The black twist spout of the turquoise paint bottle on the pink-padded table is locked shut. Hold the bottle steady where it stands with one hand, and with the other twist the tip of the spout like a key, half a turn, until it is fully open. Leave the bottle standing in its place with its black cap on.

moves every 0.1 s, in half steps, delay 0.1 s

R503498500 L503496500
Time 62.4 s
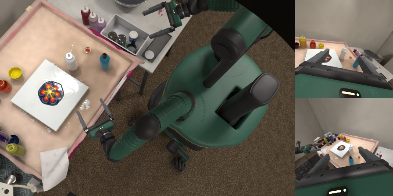C572 R537800429412543478476500597110e654728410 L474842344454523585587493549110e533755303

R501504502 L502498506495502504500
R500512503 L499498514488504511500
R497522503 L496500525481506514500
R495530504500498500500 L495502531473508518500
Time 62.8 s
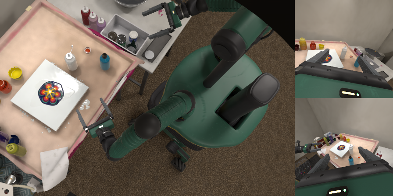C572 R537802429413543478476500597110e652728411 L474842346454526585588500548110e533754304

R494536505 L495502539469512522500
R492542507 L494502545464514526500
R491550505 L495504549460518530500
R488556505498498501500 L495504555457522533500
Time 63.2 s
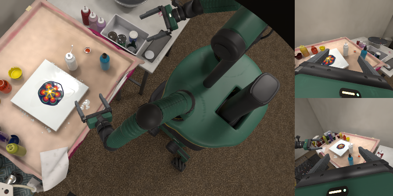C572 R535811430413543477475500597110e644727415 L472844354456538581590525536110e535748311

R487558506 L496504559454526533500
R487560506500498500500 L496504559451528532500
R487560503501498502500 L501504558453530531500
R487558503501498502500 L503504558454532530500
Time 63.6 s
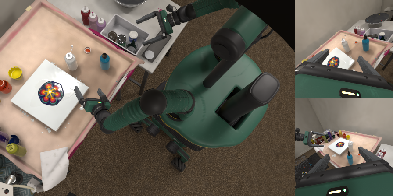C572 R531824431413543476473500596110e630729424 L471845367460555574584554505110e538742322

R487558503500498500500 L505504560456536528500
R487560503500498500500 L506504558457538527500
R486560505500498500500 L508504557457540527500
R486558505500498500500 L509504556457542524460
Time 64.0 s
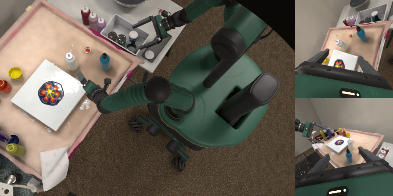C572 R528837432413543474471500596110e615735432 L471847379466569563567565464110e541737332

R486558505 L511504557458544521460
R486558502500498500500 L513504558459544520460
R483558502 L515506556462546517460
R483558502500498500500 L516506555464550516464
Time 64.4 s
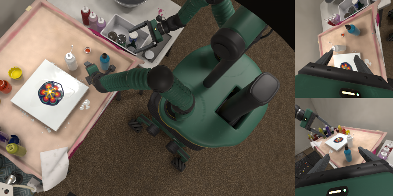C572 R524850433414543473470500595110e602744439 L473849391473582550538557427073e543736341

R483558502 L519506555464550513500
R481558503500498500500 L519506555462552512500
R481558503 L522506555464554510500
R480556502e458558510 L524506554467554508500
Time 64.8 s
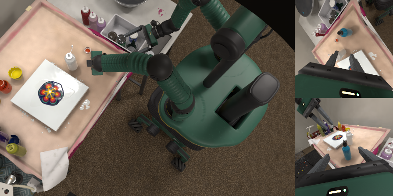C572 R519864433414543471468500595110e591756444 L476851403481591536501537407044e543737353

R477556499500498500500e460558506 L527508551467554505500
R476556497 L527510548469556504500
R476552497501498502500 L527510546472554501500
R476546497 L526510544475550498500
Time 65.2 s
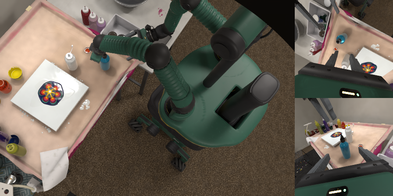C572 R513876433415543470467500594110e583768446 L481853414489597520461514409044e542740365

R475540496 L526512538479546497500
R476534494500500500500 L523514533480542496500
R478526493 L521514527485536495500
R481518493500498500500 L517514520488530495500
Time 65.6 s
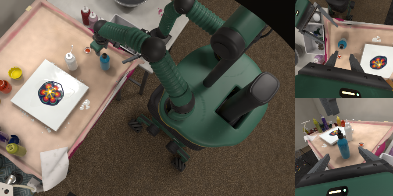C572 R507885432415542469466500594110e578778447 L485857422496600506434502425044e539746374

R483512493 L513514512492524497500
R488508495 L510514505493518498500
R493504495 L507508502496512498500
hold
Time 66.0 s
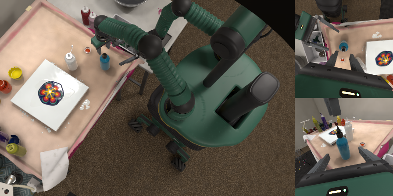C572 R504888431415542468465500594110e577783447 L487860425500600500422500437044e537751378

hold
L502496499
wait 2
R503494500 L503494500
hold
L504494499
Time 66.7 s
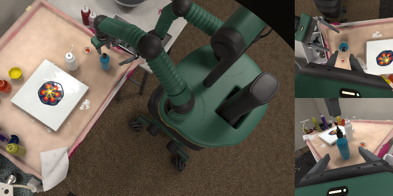C572 R504888431415542468465500594110e576783446 L487860425500600500421500438044e536751378

R503496500
hold
R500498497
R484504490 L502500499
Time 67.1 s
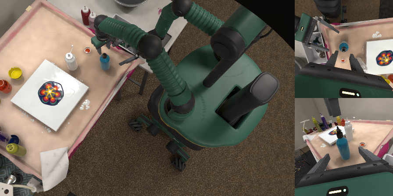C572 R504888431415542468465500594110e576782446 L488860425500600500421500438044e536751378

R463514482 L503500497
R445522477 L503502497
R435528472 L504506499
R437528473e479544470 L504508499
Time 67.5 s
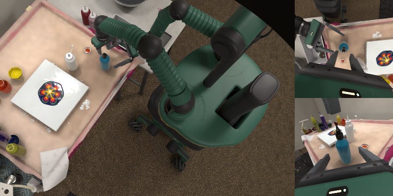C572 R494892427415542468465500594110e574787444 L488861425500600500421500438044e536751378

R443526475502502499478 L504508499
R459518483 L503510497
R471512488500500500460 L503510500500500500492
R486504493500500500460 L503510500
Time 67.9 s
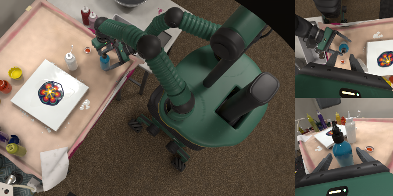C572 R483897423415542468465500594085e571795439 L488864424500600500421500438044e536752379

L503508500
R503496500 L504506499
L503502500
L503500500
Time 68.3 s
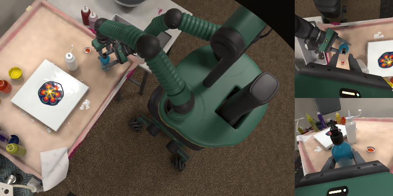C572 R482898422415543468465500594055e570797439 L488866424500600500421500438036e535753379

hold
hold
R503496500
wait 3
L504496502
hold
hold
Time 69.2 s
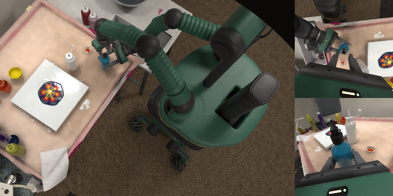C572 R482898422415543468465500594055e570797439 L488866424500600500421500438036e535753380

hold
L504508499
L504522499500500500492
L504528499
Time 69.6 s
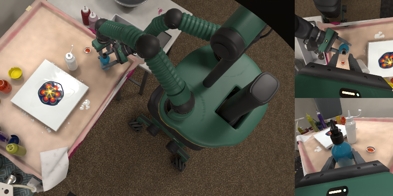C572 R482898422415543468465500594055e570797439 L488868424500600500421500438036e535753380

L503528500
L503522500
L503514500
hold
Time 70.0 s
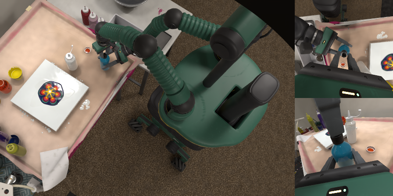C572 R482898422415543468465500594055e570797439 L488874424500600500421500438028e533756382

hold
L504496499501500502493
hold
L503496500500500500493
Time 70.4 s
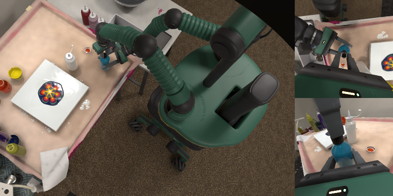C572 R482898422415543468465500594055e570797439 L488874424500600500421500438021e533757382

L503496500500500500493
L503498500500500500493
hold
L503498500498498501500
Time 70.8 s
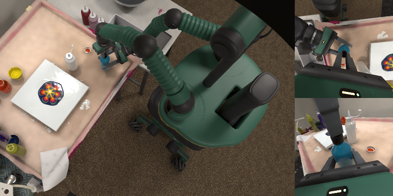C572 R482898422415543468465500594055e570797439 L488874424500600500421500438015e533757382

L503498500498484501494
L503498500500468500500
L503498500500446500500
L503498500500426500500
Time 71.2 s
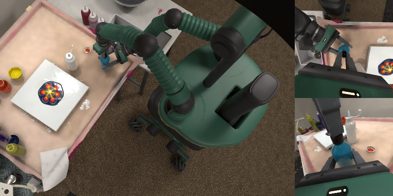C572 R482898422415543468465500594055e570797439 L488874424500600500433500426015e533757383

L503498500500410500500
L503498500500398500500
L503498500500392500500
L506498500500390500500
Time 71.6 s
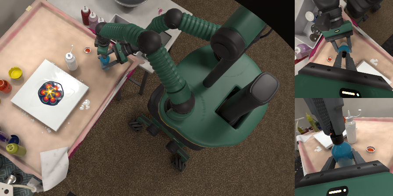C572 R482898422415543468465500594055e570797439 L488874424500600500496500400015e537757386

L506498500498390501500
L503498500500390500500
L503498500500390500500
L503498500500390500500
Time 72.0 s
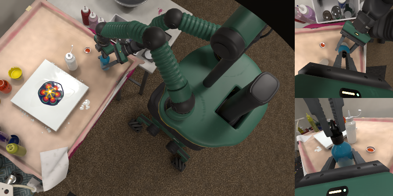C572 R482898422415543468465500594055e570797439 L488874424500600500570500429015e541758391

L504498499500392500500
L504498499500394500500
L504498499500400500500
L503498500499408498500
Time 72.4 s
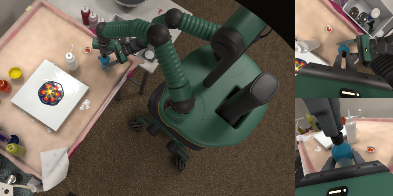C572 R482898422415543468465500594055e570797439 L488874424500600501600500500015e546760396

L503498500499422498500
L503498500500436500500
L504498499500452500500
L504498499500464500500
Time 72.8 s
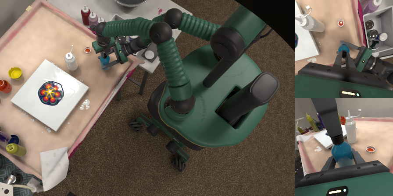C572 R482898422415543468465500594055e570797439 L488874424500600500586500552015e549762399

L503498500500472500500
L503498500499480498500
L503498500499484498500
L504498499500488500500
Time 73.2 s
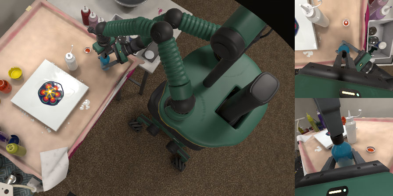C572 R482898422415543468465500594055e570797439 L488874425500600500575500567015e550763400

L504498499500492500500
hold
hold
R500496500500502500527 L503498500500500500521
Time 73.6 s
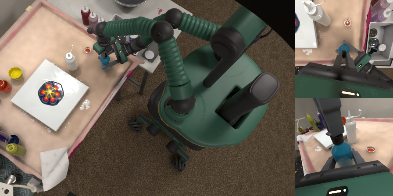C572 R482898422415543468465500594055e570797439 L488874424500600500571500570015e550763401

hold
hold
hold
R506496500500500500528 L502494499
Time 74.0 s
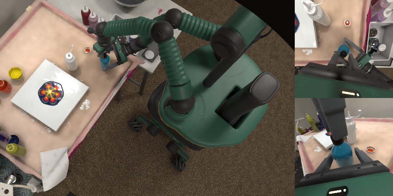C572 R482898422415543469465500594082e570797438 L488874425500600500572500570036e550763401

R515492505 L502484499
R528484510 L504470499
R542476514 L504456499503500503500
R553470518 L506444498505500506524
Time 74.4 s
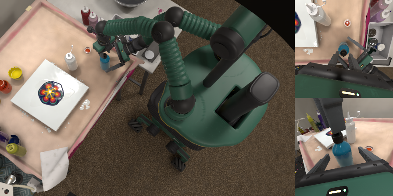C572 R485896424415543469465500594110e571795440 L488871424500600500571500570036e551762400

R560468519 L507438496511500512500
R560466519 L506438495516500518500e530434449
R558464521 L511440491520500523500e530428434
R557462519 L515440487520500523500e534432430
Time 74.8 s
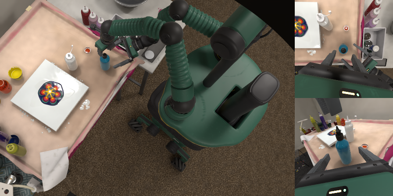C572 R497890428415543469466500594110e574786443 L489858424489599510571501570060e557751393

R556464518 L520448483519500521500e533442428
R549466516 L523458480516500518500
R537474512 L522472483512500514500
R526480509 L517482485508500509500
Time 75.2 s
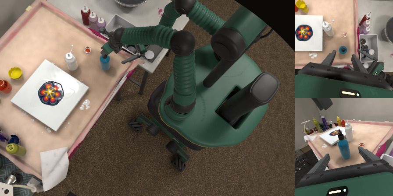C572 R508883432415543469466500594110e578777446 L493849420475594522571502570060e564737377

L509492492504500505500
R504494502
hold
hold
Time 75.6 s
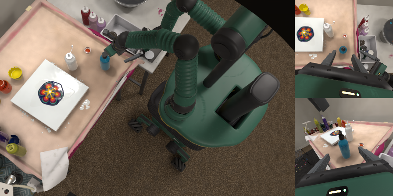C572 R510881433415543469465500594110e580775447 L495848419472593525571502570060e567734372

hold
hold
R502498499
hold
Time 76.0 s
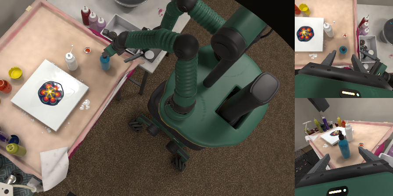C572 R510881433415543469465500594110e580775448 L495848419472593525571502570060e567734372

hold
hold
hold
hold
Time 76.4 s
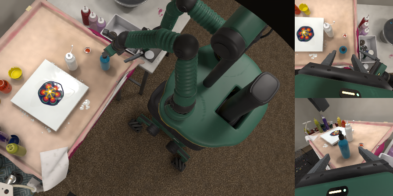C572 R510881433415543469465500594110e580775448 L495848419472593525571502570060e567734372

done
